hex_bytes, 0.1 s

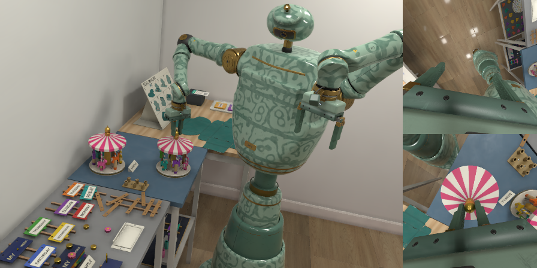R -34 754 1615, 0 100 0, -80 0 -60, 24. L 378 446 1021, 0 100 0, -65 0 76, 110. Base. Camera 948, 4 42 91, 99 -11 0

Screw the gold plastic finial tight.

8008008007FF7FF80EB09800800800800800800000800800800
